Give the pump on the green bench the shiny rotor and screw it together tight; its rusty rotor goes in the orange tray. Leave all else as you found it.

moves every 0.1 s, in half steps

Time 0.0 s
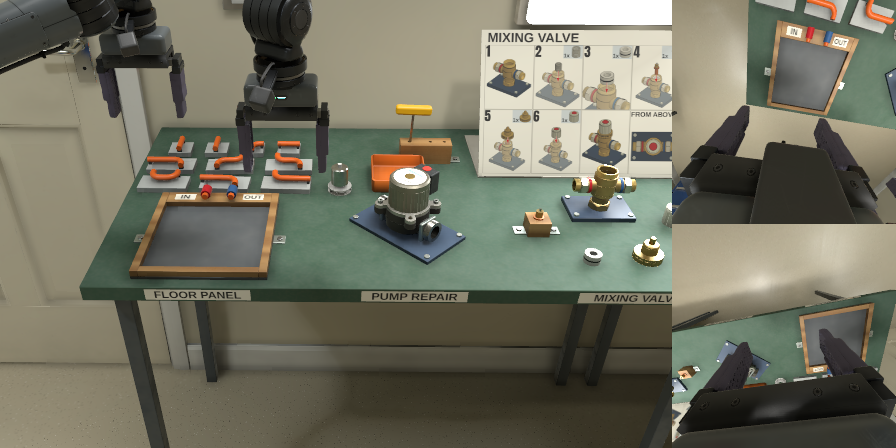C535 R482618455500600500400500502094e545523428 L426613489500600500600500498094e363578428

hold
L492502502
L478506504
L456512510
L433518514
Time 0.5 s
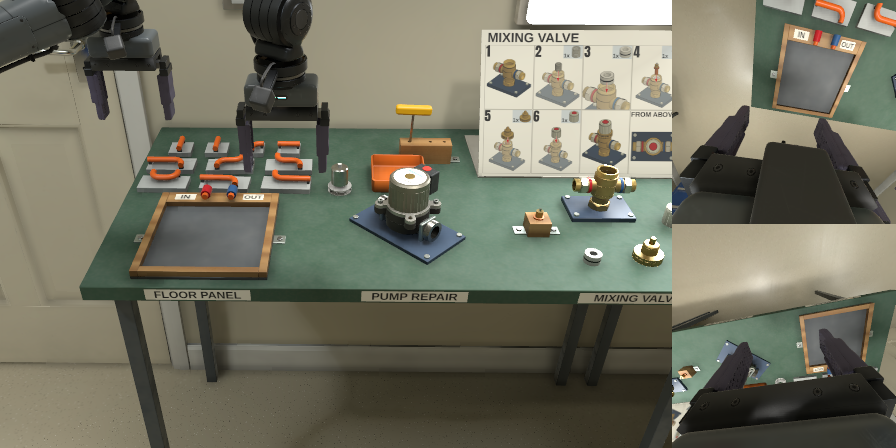C535 R482618455500600500400500502094e545523428 L419615491500600500600500498094e360579426

L414522520
L399526523
L391528525
L389528524
L389528524
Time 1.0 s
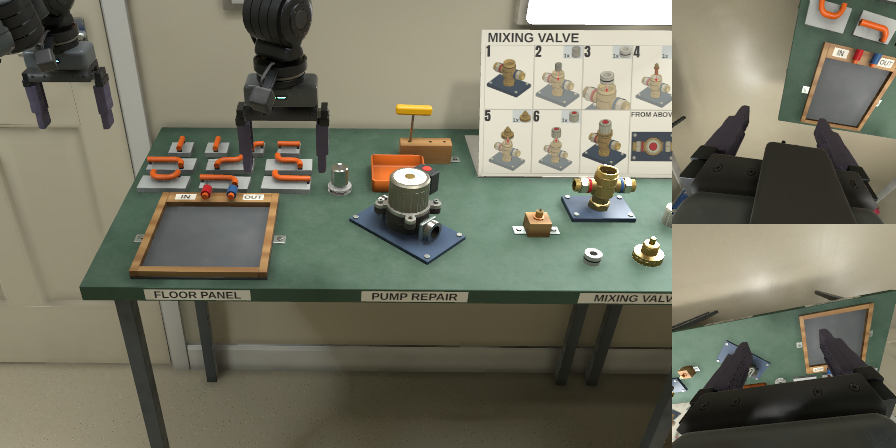C535 R482618455500600500400500502094e545523428 L391622497500600500600500498094e350582419

L389528524
L388528526
L389528524
L395526523
L400526521
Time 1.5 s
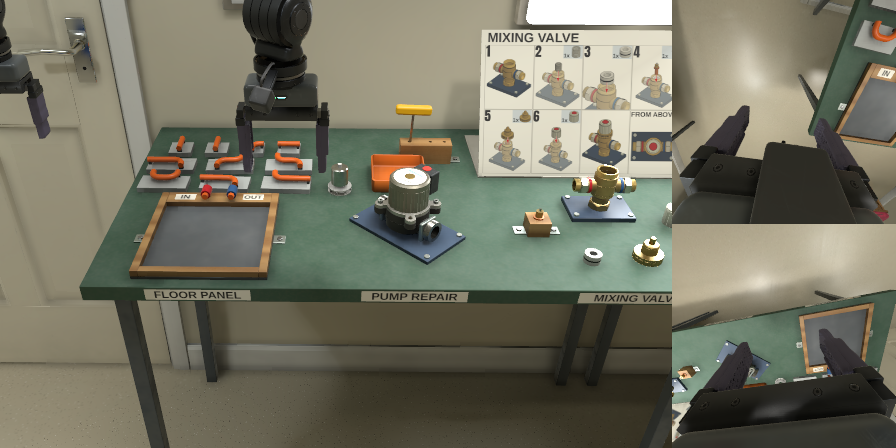C535 R482618455500600500400500502094e545523428 L361630504500600500600500498094e346583415

L417522519
L440514515
L463510510
L479506505
L490502501
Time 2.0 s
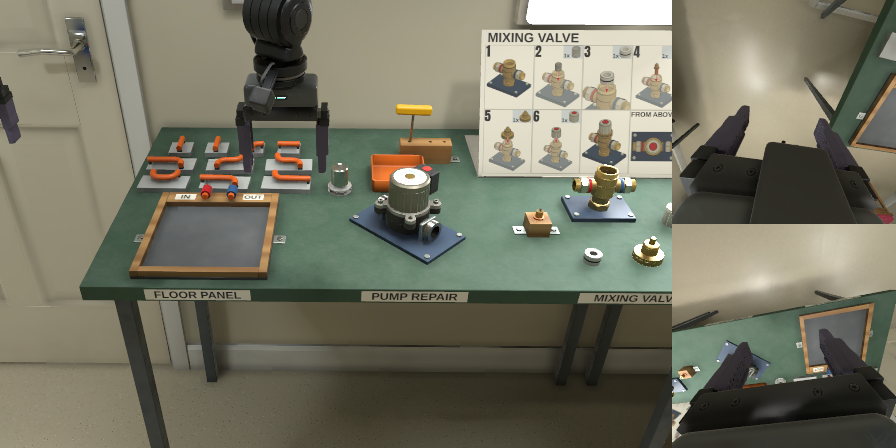C535 R482618455500600500400500502094e545523428 L348633506500600500600500498094e345583416

hold
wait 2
R499500502
R493502512504500502500
R485502533508498502500
R476504553512498502500
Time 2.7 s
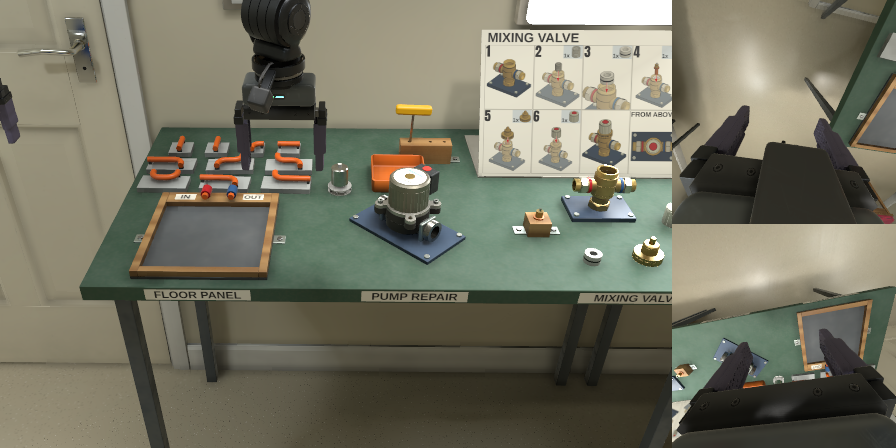C535 R480619458499600503400499501094e544524429 L348633506500600500600500498094e345583416

R467504573517500502500e481530522 L499500502
R456502590520500504500e475538525
R445500607526500507500e469538531
R435494620530502507500e461546534
R431486628530506507500e454554534
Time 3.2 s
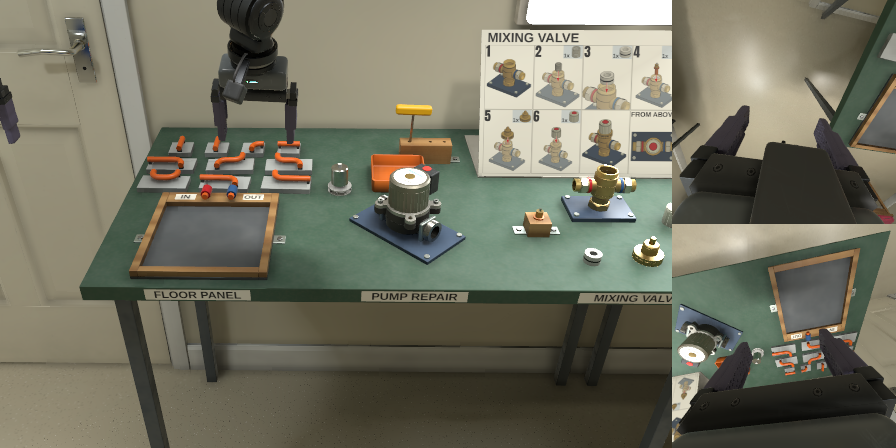C535 R467619485495597524400494501094e537534437 L348633507500600500600500498094e345583416

R426480633530508507500e447556535
R425474635532512508500e439558533
R427470631529518509500e435562528
R435468624524522511500e426564524
R443472615519526510500e420564518
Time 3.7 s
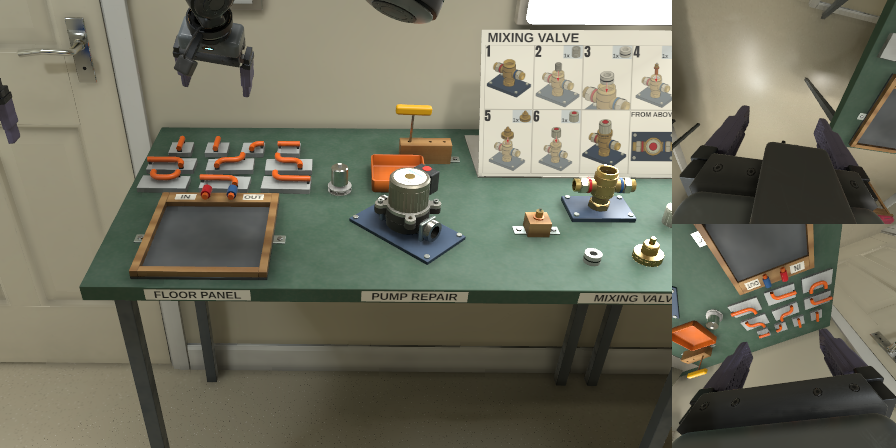C535 R448612520492587548402485512094e519550446 L348633507500600500600500498094e345583416

R454480598513532509500e414560512
R463490580507534508500e409556508
R471502562500534509500e409552501
R478518540492536507500e407548495
R482534520483534507500e407540491
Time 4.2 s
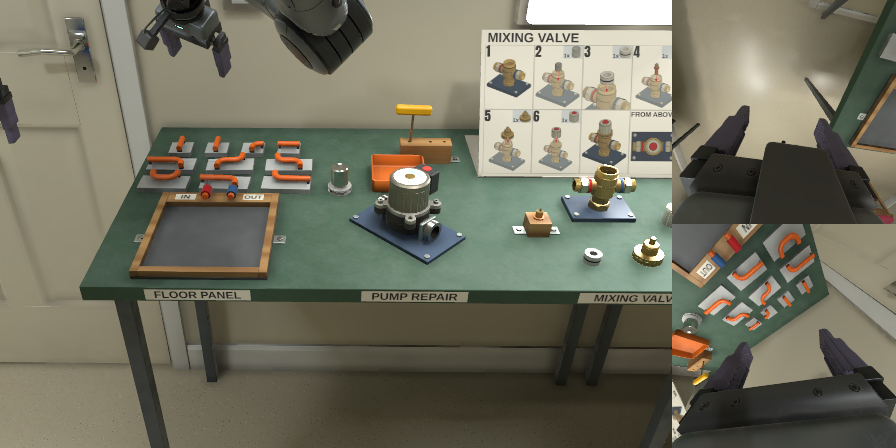C535 R438611541502586551412477541094e494566448 L348633507500600500600500498094e345583416

R480546498477532508500e411534488
R478554481473528508500e417528485
R475560466469524506500e421522482
R470560454468520505500e428516482
R467556448469516506500e436512484
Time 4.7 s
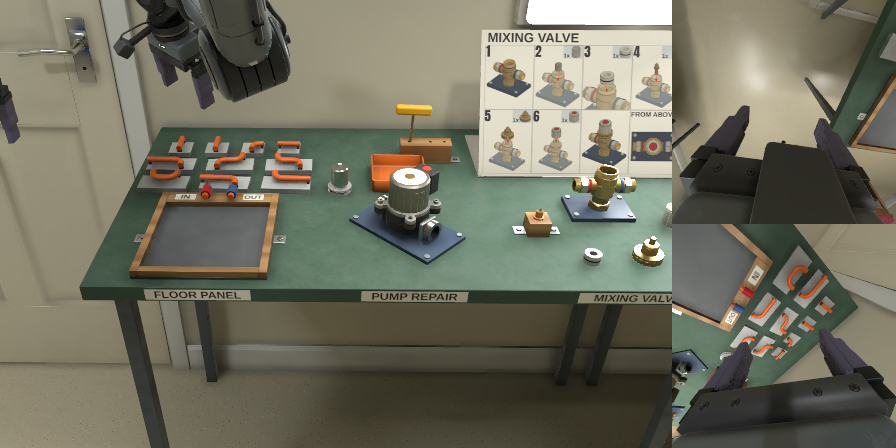C535 R431626535505597525427486567094e470573444 L348633507500600500600500498094e345583416

R468550446471512507500e443508483
R469540449474510506500
R472532455478506506500
R478524465484504505500
R487514477489502503500
